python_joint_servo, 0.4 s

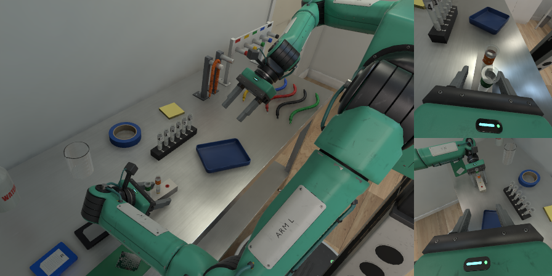R joints 77 25 -100 127 -139 47 -138, 412 106 234, 21 69 -69, 96 -28 1, 60. L joints 7 39 -8 77 -83 92 -102, 474 350 17, -9 -84 -53, -99 11 0, 68. Torso joints 746. Camera 80 730 742, 41 -62 -67, -78 -62 10
right.servo_j([1.336, 0.438, -1.738, 2.208, -2.425, 0.826, -2.406])
right.gripper.move(0.060)
left.servo_j([0.119, 0.682, -0.142, 1.350, -1.451, 1.610, -1.772])
left.gripper.move(0.068)
torso.move(0.746)

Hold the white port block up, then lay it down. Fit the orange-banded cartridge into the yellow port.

left.servo_j([0.124, 0.702, -0.124, 1.346, -1.435, 1.636, -1.772])
